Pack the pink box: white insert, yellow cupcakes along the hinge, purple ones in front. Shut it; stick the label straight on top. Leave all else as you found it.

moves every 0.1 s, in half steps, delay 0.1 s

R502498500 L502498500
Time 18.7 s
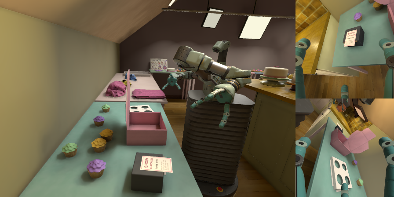C518 R553570582478507403411458518142t500418647i571541647m429541647e618564687 L565557401427550453454516588142t500582647i571459647m429459647e549508460

B500503499
B501511498
B502523496
B503536494
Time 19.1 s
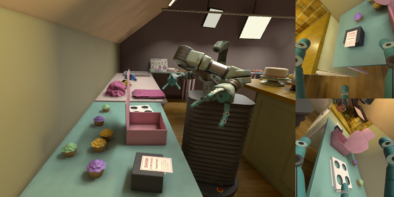C518 R553570580477506403411459518142t500418647i571541647m429541647e618564683 L564556399427549453455516588142t500582647i571459647m429459647e548508456

B504546492
B506555491
B506562490
B506567488
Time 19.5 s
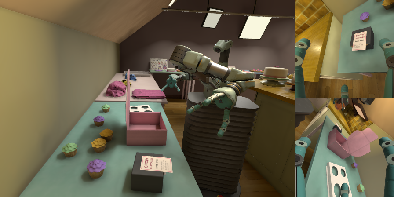C518 R547570560475507404411458520142t500418647i571541647m429541647e615564663 L554557379426550455457516589142t500582647i571459647m429459647e539508438

B507568488
B507569488
B507567489
B506563489
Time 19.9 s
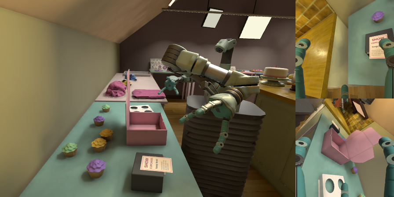C518 R540570536471507404412459523142t500418647i571541647m429541647e612564637 L540557355424550458460516590142t500582647i571459647m429459647e528508415

B505557490
B504549491
B504539493
B503527495
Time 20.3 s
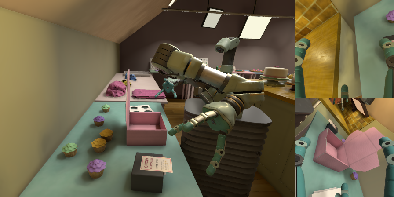C518 R535570520469507405413458525142t500418647i571541647m429541647e609564621 L530557338423550460462515591142t500582647i571459647m429459647e521508400

B501516497
hold
hold
hold
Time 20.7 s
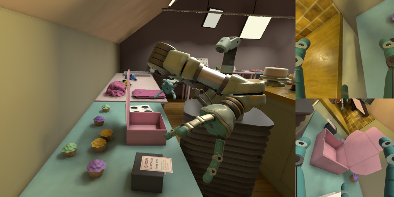C518 R533570516468507405413459526142t500418647i571541647m429541647e608564614 L527557335423550460463516592142t500582647i571459647m429459647e517507394

hold
hold
hold
hold
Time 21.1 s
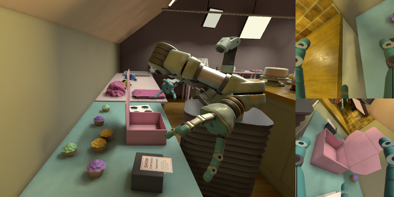C518 R533570516468507405413459526142t500418647i571541647m429541647e608564614 L527557335423550460463516592142t500582647i571459647m429459647e517508394

hold
hold
R493502507508496501500t500507500i494496500m506496500
R482506515519490503500t500512500i490494500m510494500
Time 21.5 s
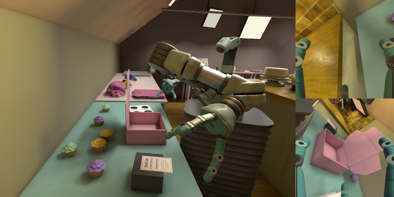C518 R533570516469508405413458525142t500420647i569540647m431540647e607564614 L527557335423550460463516592142t500582647i571459647m429459647e517508394

R471512522529486506500t500511500i490495500m510495500
R464514528537482507500t500509499i491495499m509495499
R462516530541480506500t500506500i491495500m509495500
R462516530541480506500t500505500i497498500m503498500
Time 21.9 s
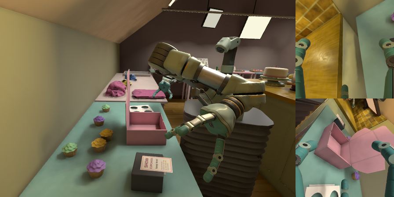C518 R527573521478526406413452507114t500434647i556532647m444532647e600558613 L527557335423550460463516592142t500582647i571459647m429459647e517508394

R464516528541480506500t500505500i496498500m504498500
R465514525541480506500t500498500i495497500m505497500
R465512525543478506500t500507501i482490500m518490500
R467514525543480506500t500503500i500499500m501500500
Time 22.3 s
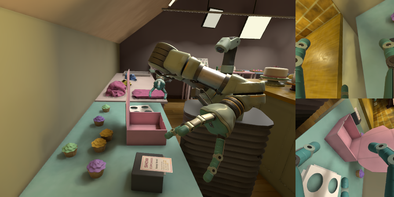C518 R520577526488549413415450483100t500437647i548528647m452528647e590551610 L527557335423550460463516592142t500582647i571459647m429459647e517508394

R467512523544480508500t500510500i493496500m507496500
R471512520542480508500t500499499i508504499m492504499
R471512520542478508500
R473512520541480506500
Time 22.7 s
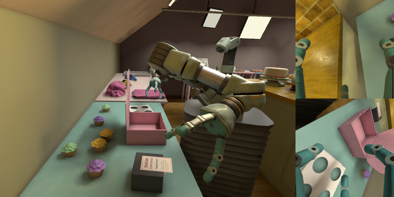C518 R515581530496569428421453460099t500441647i549528647m451528647e580543605 L527557335423550460463516592142t500582647i571459647m429459647e517508394

R473512520541480506500t500499500i503502500m497502500
R473512520541480506500
R471512520543480506500
R469514521544480508500
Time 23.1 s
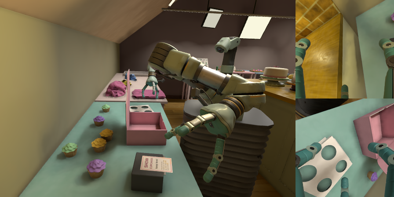C518 R509584535501585448429464439104t500440647i552530647m448530647e571534598 L527557335423550460463516592142t500582647i571459647m429459647e517508394

R469514523542480508500
R467516523542478508500
R465516525541478506500
R463522526543480506500
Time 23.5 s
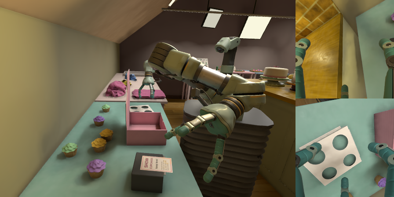C518 R503587540503596471440479423104t500440647i552530647m448530647e564527590 L527557334423550460463516592142t500582647i571459647m429459647e517508394

R462532528542480508500
R464548528540480508500
R473562524531484506500
R484568516521490503500
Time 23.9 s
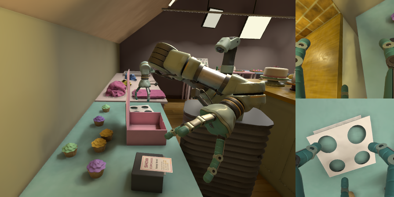C518 R496595545501600495450496413104t500440647i552530647m448530647e557525582 L527557334423550460463516592142t500582647i571459647m429459647e517508394

R493550509
hold
R502502500500500502500
hold
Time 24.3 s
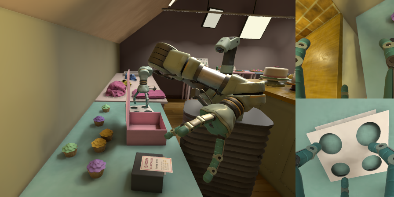C518 R495602546500600500452500412104t500440647i552530647m448530647e555528581 L527557334423550460463516592142t500582647i571459647m429459647e517508394

hold
R502520500
R502542500
R502560500
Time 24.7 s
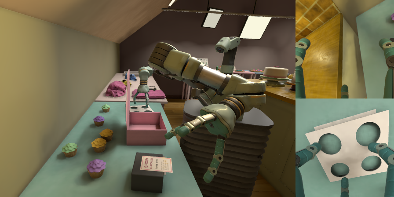C518 R495605546500600500452500413104t500440647i552530647m448530647e554530581 L527557334423550460463516592142t500582647i571459647m429459647e517508394

R500556500
R502548500
R502536500
R502520502
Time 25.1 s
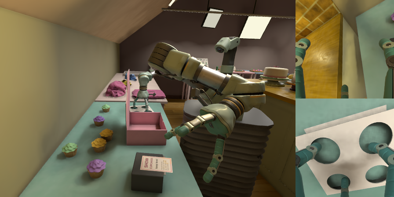C518 R495614546500600500452500412104t500440647i552530647m448530647e553536581 L527557334423550460463516592142t500582647i571459647m429459647e517508394

hold
hold
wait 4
R504494501
hold
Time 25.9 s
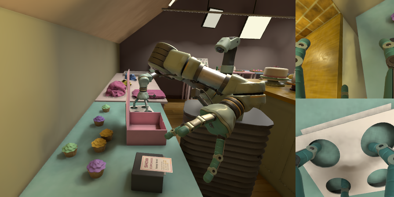C518 R495616546500600500452500412104t500440647i552530647m448530647e553537581 L527557334423550460463516592142t500582647i571459647m429459647e517508394

hold
hold
Rt500506500i496498500m504498500
Rt500514500i489494500m510494500
Rm510494500
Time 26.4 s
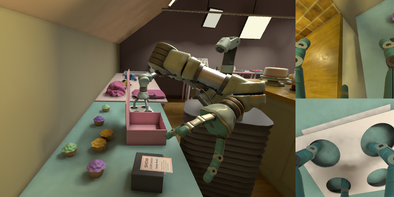C518 R495615546500600500452500412099t500444647i550529647m450529647e553536581 L527557334423550460463516592142t500582647i571459647m429459647e517508394

Rt500507500i490494500m510494500
Ri490494500m510494500
Rt500506500i501501500m499501500
Rt500511500i502502500m498502500
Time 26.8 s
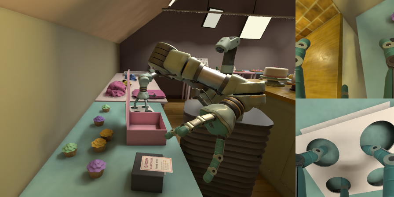C518 R495615546500600500452500412078t500453647i541523647m459523647e553536581 L527557334423550460463516592142t500582647i571459647m429459647e517508394

Rt500512500
Rt500512500
Rt500512500
Rt500512500
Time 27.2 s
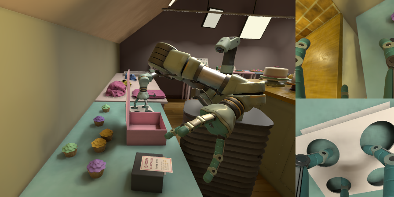C518 R495615546500600500452500412071t500469647i543524647m457525647e553536581 L527557334423550460463516592142t500582647i571459647m429459647e517508394

Rt500500499i497499500m503499500
Rt500503498i490495499m510495499
Rm510494499
hold
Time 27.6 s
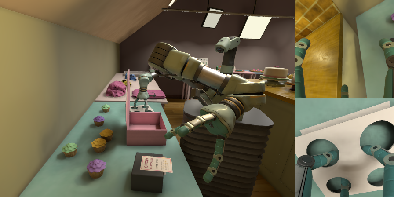C518 R495615546500600500452500412062t500475645i540522647m460522647e553536581 L527557334423550460463516592142t500582647i571459647m429459647e517508394

hold
Ri493498499
hold
hold
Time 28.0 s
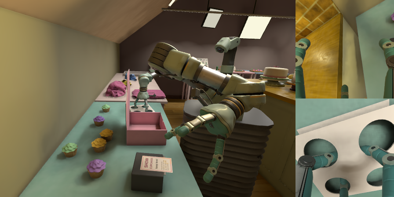C518 R495615546500600500452500412058t500477645i539520646m461520646e553536581 L527557334423550460463516592142t500582647i571459647m429459647e517508394

hold
hold
hold
hold
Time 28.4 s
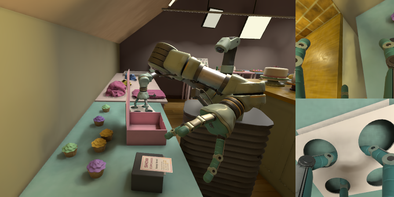C518 R495615546500600500452500412058t500477645i539520646m460520646e553536581 L527557334423550460463516592142t500582647i571459647m429459647e517508394

hold
hold
hold
hold
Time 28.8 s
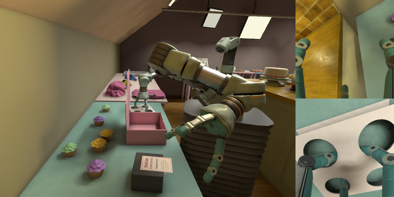C518 R495615546500600500452500412058t500477645i539520646m460520646e553536581 L527557334423550460463516592142t500582647i571459647m429459647e517508394

hold
hold
hold
hold
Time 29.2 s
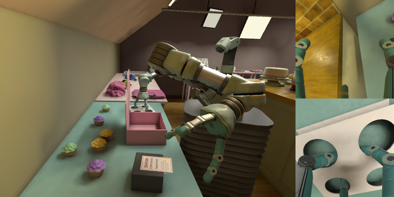C518 R495615546500600500452500412058t500477645i539520646m460520646e553536581 L527557334423550460463516592142t500582647i571459647m429459647e517508394

hold
hold
hold
hold
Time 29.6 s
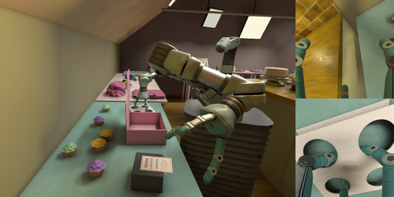C518 R495615546500600500452500412058t500477645i539520646m460520646e553536581 L527557334423550460463516592142t500582647i571459647m429459647e517508394

hold
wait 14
R504492499
R504464499
R506430497
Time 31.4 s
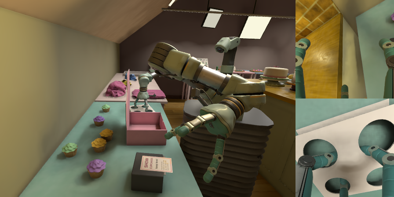C518 R495615546500600500452500412058t500477645i539520646m460520646e553536581 L527557334423550460463516592142t500582647i571459647m429459647e517508394

R514402486500498502500
R529396465498496502500e515436494
R550412438496492503500e518442495
R567434417494490503500e516456498
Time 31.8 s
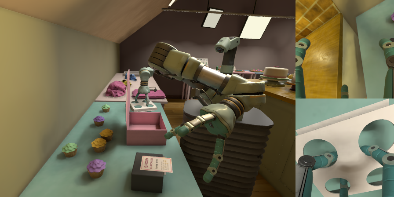C518 R498599542499600499453499412058t500477645i539520646m460520646e556525581 L527557334423550460463516592142t500582647i571459647m429459647e517508394

R579454406491488505500e515474504
R583466403487486508500e513486508
R575474402481490511500e509496509
R560478400479498511500
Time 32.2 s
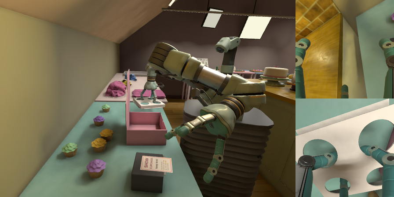C518 R511591525495600494460492409058t500477645i539520646m460520646e559520582 L527557334423550460463516592142t500582647i571459647m429459647e517508394

R532478390481508509500
R509474379487514506500
R493468372490518503500
R487468372494520501500e440496408
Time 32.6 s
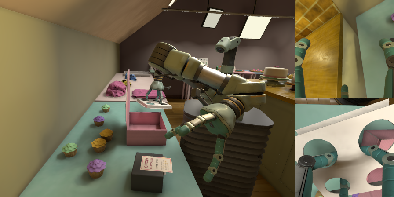C518 R516588508489598485458482411058t500477645i539520646m460520646e555520578 L527557335423550460463516592142t500582647i571459647m429459647e517508394

R488472389494518501500e434550423
R491478410496516501500e432596433
R493480426494514501500e439612440
R490482421496516501500e444600419
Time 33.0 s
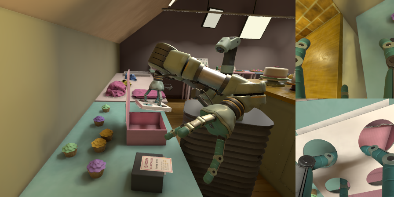C518 R513582485487598483447479418058t500477645i539520646m460520646e541531561 L527557334423550460463516592142t500582647i571459647m429459647e517508394

R487484399496518501500e445594389
R488496391496518501500e454584381
R490514406496516501500e469580395
R495524440498512502500e484558434
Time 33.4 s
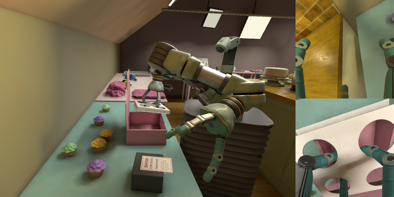C518 R511581468485597482439477424058t500477645i539520646m460520646e533546542 L527557334423550460463516592142t500582647i571459647m429459647e517507394

R498516474498506502500e493536467
hold
hold
hold
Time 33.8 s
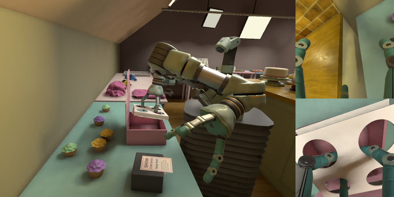C518 R510584462484597482436476427058t500477645i539520646m460520646e532551538 L527557335423550460463516592142t500582647i571459647m429459647e517507394

hold
hold
hold
hold
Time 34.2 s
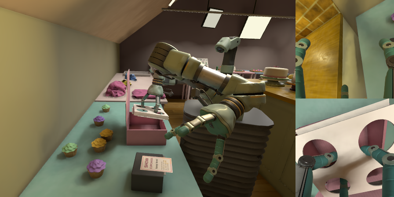C518 R510584462484597482436476427058t500477645i539520646m460520646e532551537 L527557334423550460463516592142t500582647i571459647m429459647e517507394

hold
hold
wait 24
R502498500
R498504498
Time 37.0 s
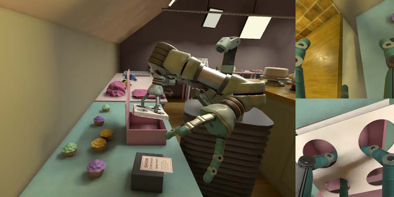C518 R510584462484597482436476427058t500477645i539520646m460520646e532551537 L527557334423550460463516592142t500582647i571459647m429459647e517507394

R492514497498502502500
R483524496496504503500
R479532497497506505500e502542498
R484532500 Le495506505
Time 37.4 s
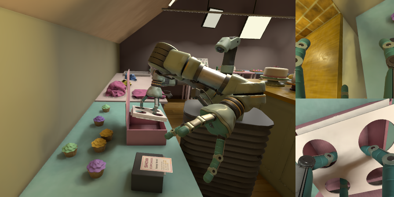C518 R507588461482597481435474429058t500477645i539520646m460520646e532554537 L527557334423550460463516592142t500582647i571459647m429459647e517507394

R494530503498504502500
R503526506
R505522505
R505522505502500500500
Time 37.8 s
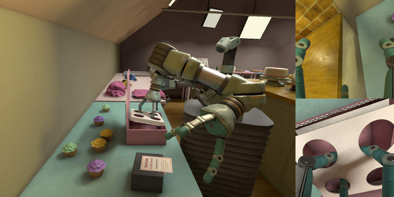C518 R506593462481596480434473430058t500477645i539520646m460520646e533560538 L527557334423550460463516592142t500582647i571459647m429459647e517508394

R505526503
R502528502504500497500
R502530500503500495500
R500530500505500493500
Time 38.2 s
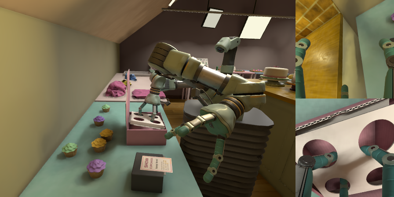C518 R506599462483597482434475429058t500477645i539520646m460520646e533563537 L527557334423550460463516592142t500582647i571459647m429459647e517507394

R502532498509500493500
R499536496516498486500
R497540494521500479500
R497540496521500479500
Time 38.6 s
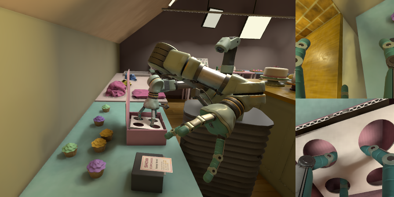C518 R506606462491599491432487427058t500477645i539520646m460520646e532563532 L527557334423550460463516592142t500582647i571459647m429459647e517508394

R499538496518500483500
R502536500513500490500
R506532501507500495500
R521524503
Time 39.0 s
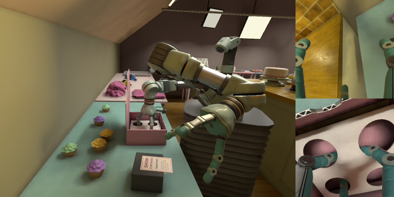C518 R506612461499600499432499427058t500477645i539520646m460520646e532562527 L527557334423550460463516592142t500582647i571459647m429459647e517508394

R535514505
R545504505500500500500
R547500505
R541496504
